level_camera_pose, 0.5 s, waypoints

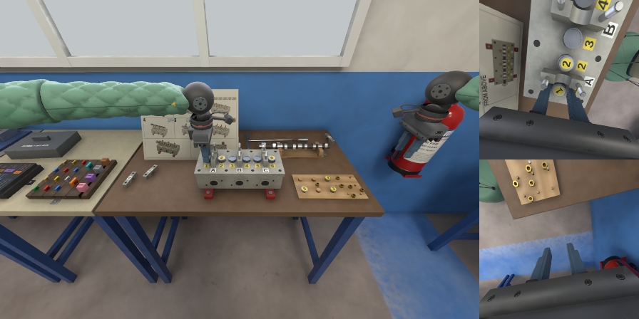R 559 380 507, 0 100 0, 1 0 100, 31. L -118 410 519, 0 100 0, 0 0 -100, 31. Base. Head 0 39. Camera 532, 0 64 77, 100 0 0
R640595377500600500501500600031 L471602380500600500500500400031 B500500500 E500500

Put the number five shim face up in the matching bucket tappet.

L473592379
